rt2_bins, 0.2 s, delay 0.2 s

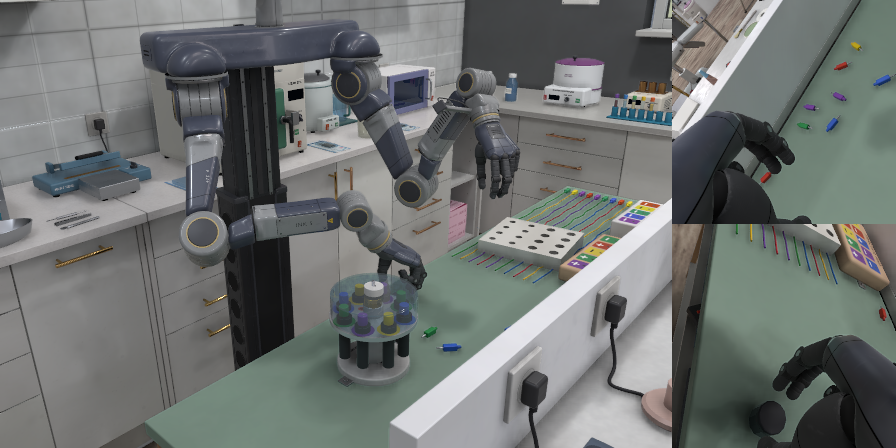R 393 82 35, -1 -1 -100, 29 96 -1, 41, tips 15 19 124, 24 75 125, 6 75 125, -10 40 66, -21 39 60. L 462 281 247, 0 0 -100, -94 35 0, 46, tips 15 -16 125, 24 -77 126, 6 -77 126, -10 -40 66, -21 -39 60. Base. Camera 1278 -729 677, -75 54 -38, 59 80 -2

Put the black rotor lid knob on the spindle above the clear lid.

0 128 128 126 128 128 128 178 128 130 128 128 126 128 128 126 128 128 128 128 128 128 128 128 128 128 128 128 128 131 128 128 128 128 128 128 128 128 128 128 128 128 128 128 128 128 128 128
